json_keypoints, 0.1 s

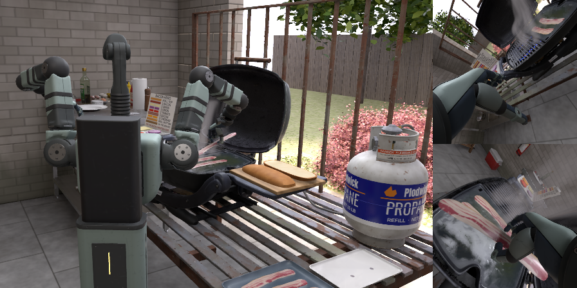R 463 -325 344, 0 0 -100, 75 66 0, 18, tips 14 18 91, 14 58 92, 5 38 54, -8 36 48. L 442 301 442, 14 -11 -98, -75 64 -18, 81, tips 13 10 103, 18 -89 104, 3 -89 105, -11 -90 102. Base. Camera -1312 -315 772, 97 -1 -24, 0 -100 2
{"right": {"points": [463.0, -325.1, 464.2, 448.4, -337.4, 344.3, 476.7, -312.6, 344.2], "thumb": [14.0, 17.6, 91.1], "index": [14.4, 58.2, 91.9], "middle": [5.3, 37.5, 54.2], "ring": [-8.5, 35.7, 48.3]}, "left": {"points": [425.1, 314.0, 559.6, 404.6, 332.7, 432.5, 480.1, 268.8, 450.7], "thumb": [12.6, 10.3, 103.3], "index": [17.7, -89.0, 104.3], "middle": [3.3, -89.5, 105.3], "ring": [-10.5, -90.1, 102.1]}, "base": [0.0, 0.0, 0.000]}

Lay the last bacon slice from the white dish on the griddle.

{"right": {"points": [465.1, -322.7, 425.5, 456.0, -330.0, 305.6, 473.6, -315.2, 305.5], "thumb": [13.6, 19.9, 89.7], "index": [15.1, 53.2, 90.3], "middle": [5.3, 37.5, 54.1], "ring": [-8.4, 35.0, 48.8]}, "left": {"points": [425.7, 314.2, 559.4, 405.1, 332.9, 432.3, 480.6, 268.9, 450.4]}, "base": [-0.1, -0.2, 0.000]}
